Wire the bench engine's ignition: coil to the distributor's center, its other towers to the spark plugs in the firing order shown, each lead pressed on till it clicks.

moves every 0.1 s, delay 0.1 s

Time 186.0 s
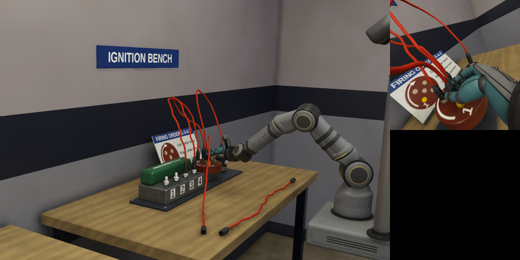C509 R518603727411529536538500593012t513527605i518550605m503553605e602549645

R498514499t503532484i499480491m500487494
R497517498t503533483i498479490m500486493
R497519498
R497517498
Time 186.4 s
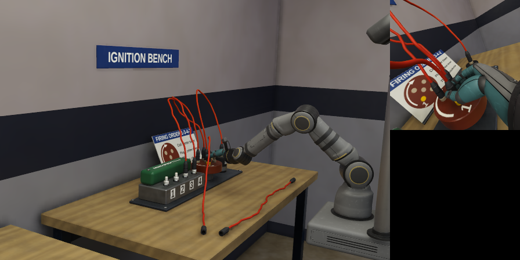C509 R518606727411528536538500593010t514529604i518551605m503553605e600551646

Rt502532483m501487495
hold
hold
hold
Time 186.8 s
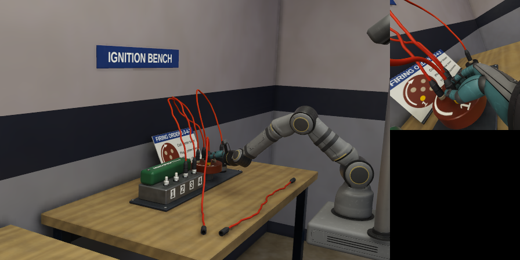C509 R518607727411527537538499592010t517530604i520552605m504554605e599552646

hold
R499503499
R500495500
R500494501
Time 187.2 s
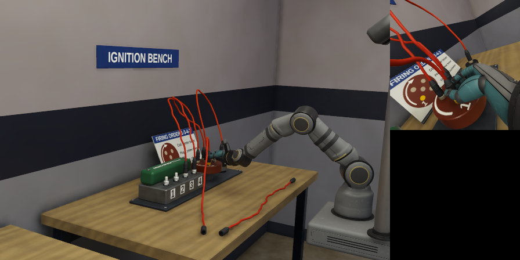C509 R518607727411528537538499593010t517530604i520552606m504554606e599552646

hold
hold
hold
Rt502517493i499488496m500493497
R500499500t501500500i501500500m500499500
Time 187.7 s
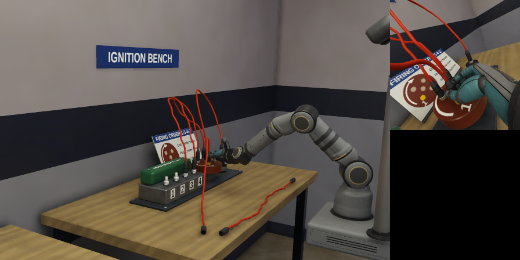C509 R517606727411530536538500593010t514530604i519552605m504554606e601551646

R500500500t500499500i500501500m500501500
R500500500t500499500i500502500m500502500
Rt500499500i500502500m500502500
R503499500t501498500i500502500m500502500
R514497495t500491500i499507500m500507500
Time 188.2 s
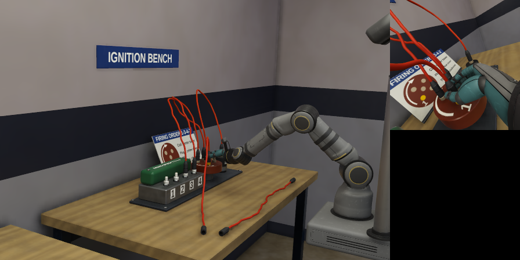C509 R517606727411529536538500593016t514527604i519555606m503557606e601551646

R527494489500499498500t499486500i499512499m500512499
R536496478502495493500t499488500m500509499
R536500467503491487500m500504500
R528505456504488484500
